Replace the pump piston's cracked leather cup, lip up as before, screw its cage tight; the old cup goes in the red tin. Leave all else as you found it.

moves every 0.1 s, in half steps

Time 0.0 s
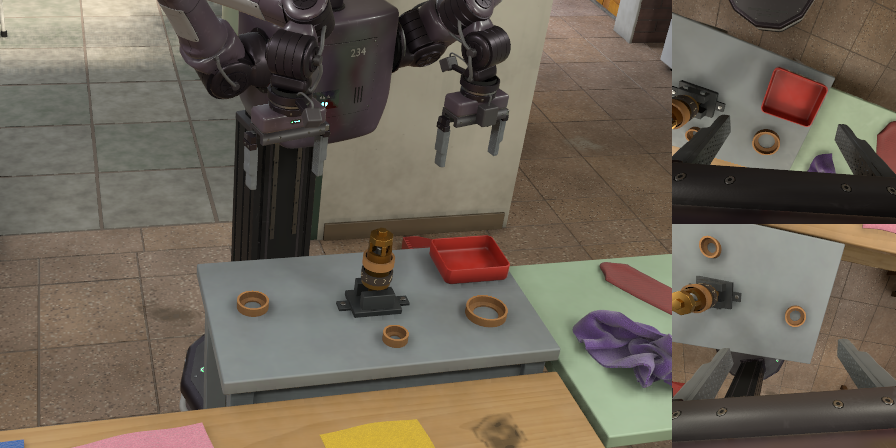C532 R501706602500600500413500450110e444636653 L583717654500600500587500550110e611642724

R499498502 L499498502
R499494502 L499496502
R501486504e505486497 L501486502e499488496
R501472504e503472497 L501472504e501474496
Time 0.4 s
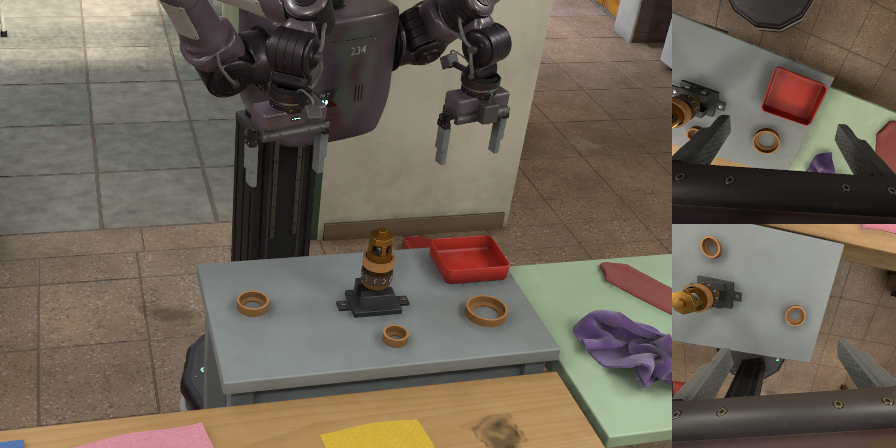C532 R501703602500600500413500450110e444635653 L584715654500600500587500550110e611641724

R499460504e505462497 L499460504e501462498
R499452504e509458498 L499452504e497458497
R499450502e511456499 L499450502e497458497
R501452502e509458498 L499454502e497458497
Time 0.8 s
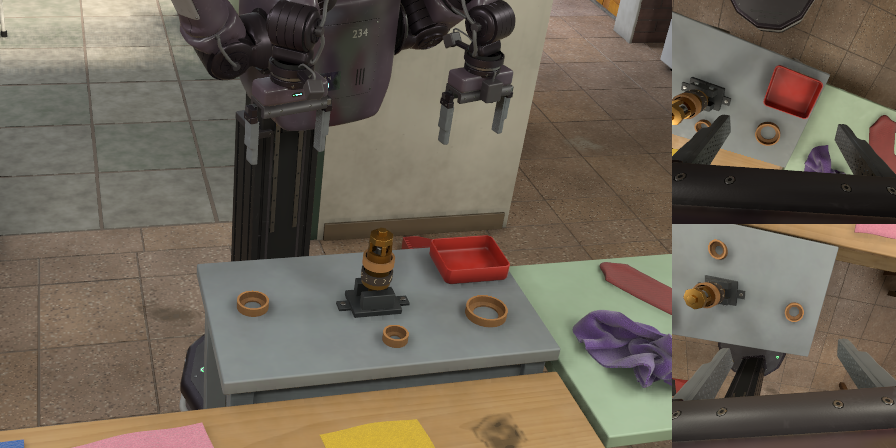C532 R501693602500600500413500450110e445626653 L583705654500600500587500550110e610631725

R501456502e507460498 L501458502e499460498
R499462502e503462497 L501462502e501462496
R499462504e503462497 L499462504e501462496
R499460504e505460497 L499462504e499462496
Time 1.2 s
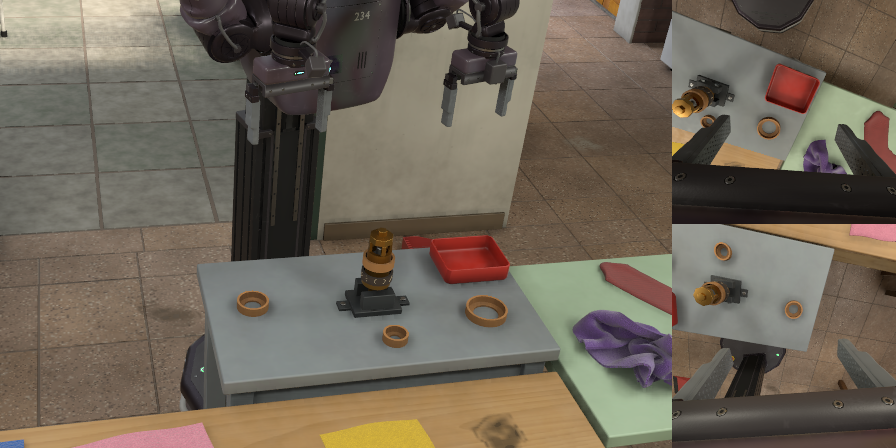C532 R501684602500600500413500450110e445617653 L583696654500600500587500550110e610622725

R501460504e505460495 L499460504e499462496
R501460502e505460495 L499458502e499460496
R499458502e505460495 L499460502e499460496
R499458504e505460497 L501460502e499460496
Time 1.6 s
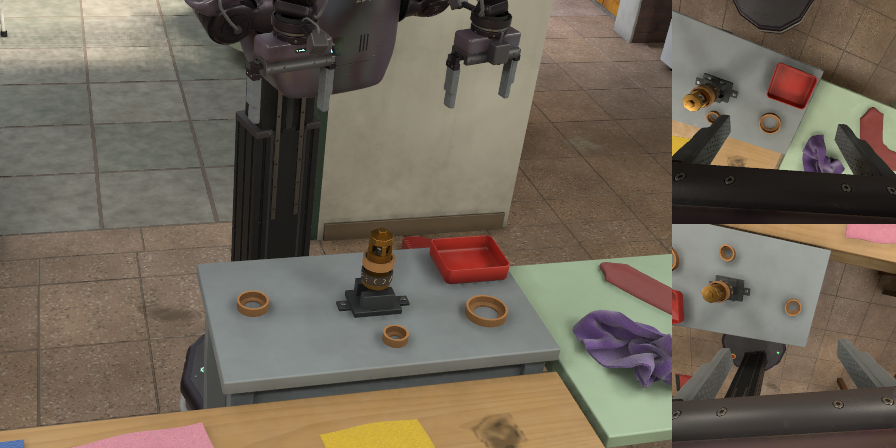C532 R501676602500600500413500450110e445608653 L583688654500600500587500550110e610613725

R501458504e505460497 L501458504e499460498
R501462504e504462495 L499462504e501462496
R499474504e500466492 L499474504e504468493
R499488502e502482492 L499488502e504482495
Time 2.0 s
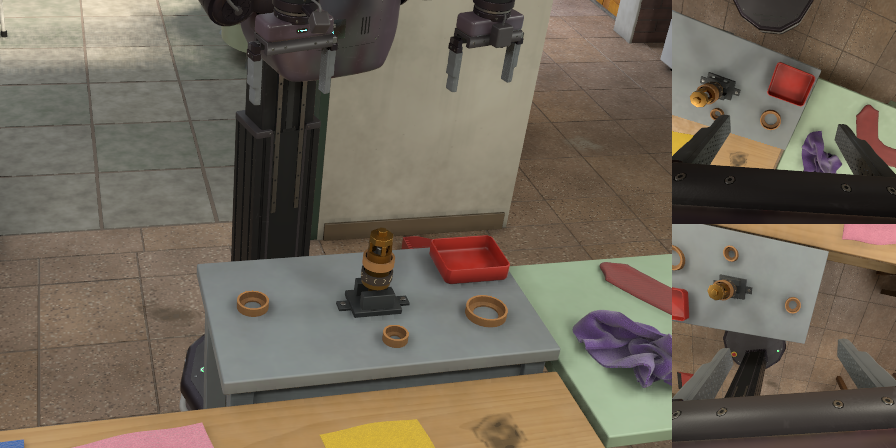C532 R501668603500600500413500450110e444600653 L583680654500600500587500550110e611605724

hold
L501498502
hold
hold
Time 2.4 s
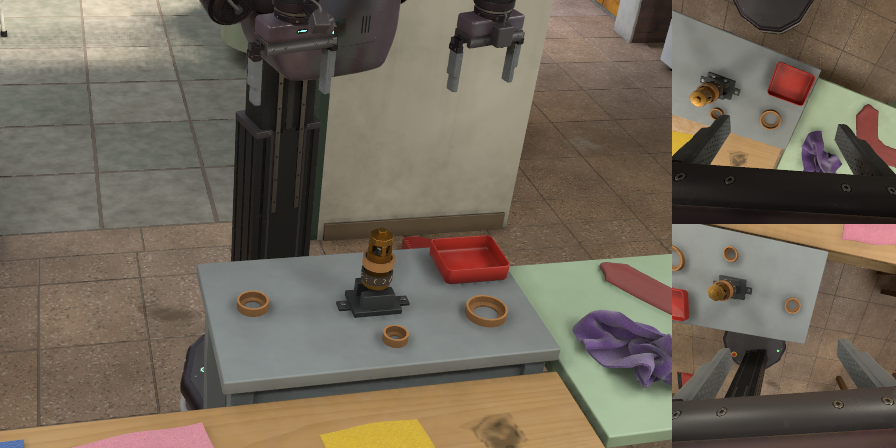C532 R501668602500600500413500450110e444599652 L584680654500600500587500550110e611604724

hold
B498496496
B493485487
B486472475
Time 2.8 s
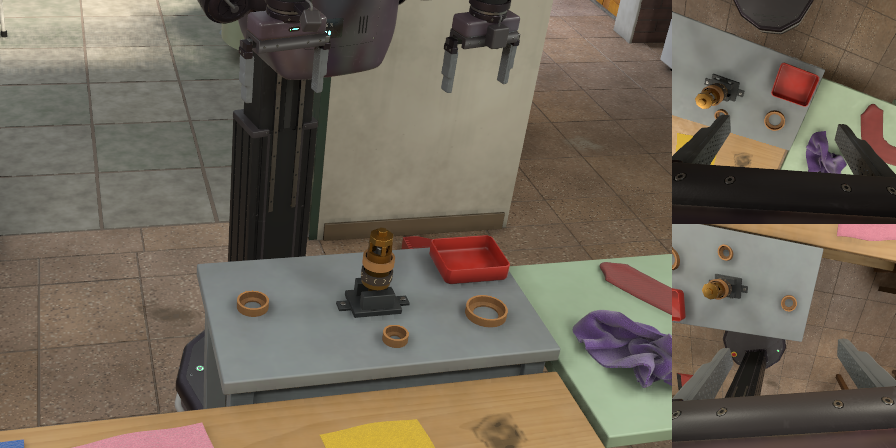C532 R496668603499600500412499453110e440599653 L579680652499600500588501547110e608604723

B480462465
B476455458
B474451455
B474451455
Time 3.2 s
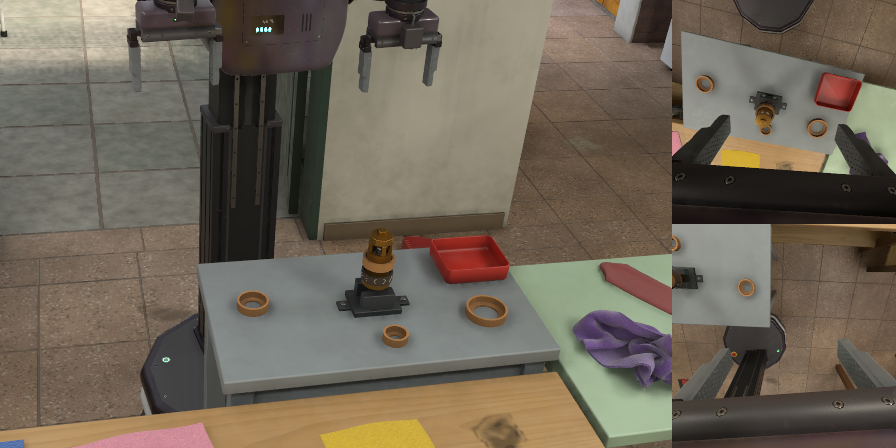C532 R451668605500600500406501465110e408599663 L541680643501600500594499535110e584604710

B476455459
B480463466
B486473474
B492485485
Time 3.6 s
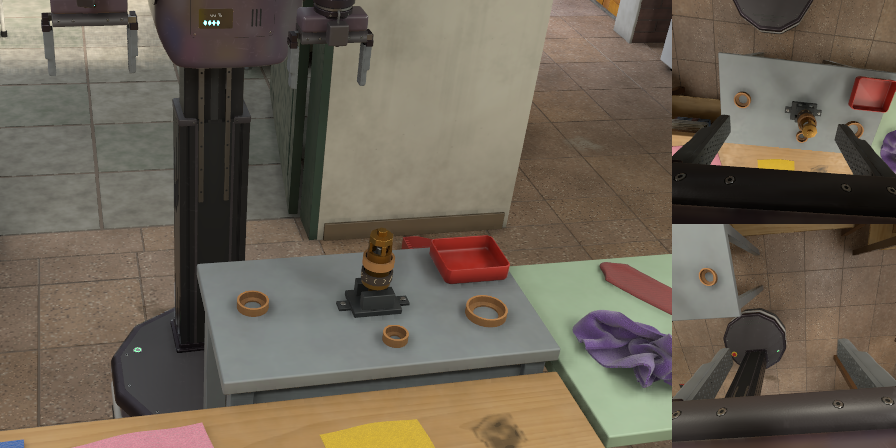C532 R422668611501600500403501474110e382599673 L515680640501600500597499526110e562604702

hold
hold
hold
hold
